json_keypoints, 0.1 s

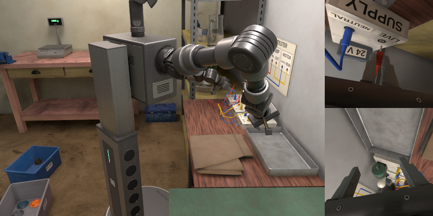R 341 -527 155, 73 12 -67, -61 55 -57, 77. L 728 -67 82, 76 -28 -59, 35 94 1, 11. Base. Camera -604 -981 672, 57 71 -41, 77 -63 -3
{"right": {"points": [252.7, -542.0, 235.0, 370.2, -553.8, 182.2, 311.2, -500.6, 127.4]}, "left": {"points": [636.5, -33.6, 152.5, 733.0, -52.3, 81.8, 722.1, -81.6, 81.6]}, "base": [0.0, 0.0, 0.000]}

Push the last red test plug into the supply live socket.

{"right": {"points": [252.8, -542.0, 235.0, 370.3, -553.8, 182.2, 311.2, -500.5, 127.3]}, "left": {"points": [636.6, -33.6, 152.8, 731.1, -57.5, 82.2, 724.0, -76.7, 82.0]}}
